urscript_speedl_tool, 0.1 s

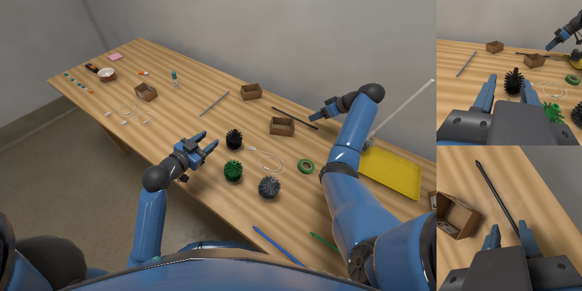R 444 581 568, -31 87 39, 85 7 52, 36. L -32 491 369, 61 22 77, 77 7 -63, 46. Base. Head 0 55. Camera 1491, 0 82 57, 100 0 0

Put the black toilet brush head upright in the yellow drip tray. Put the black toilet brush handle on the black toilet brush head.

speedl(in_tool([0.043, -0.011, 0.084, 0.40, 0.51, -0.79]), a=5) # right
rq_move(159) # right
speedl(in_tool([-0.071, 0.048, 0.180, -0.06, -0.80, -0.10]), a=5) # left
rq_move(131) # left
set_base([0.000, 0.000, 0.00])
set_head([0.00, 0.00])
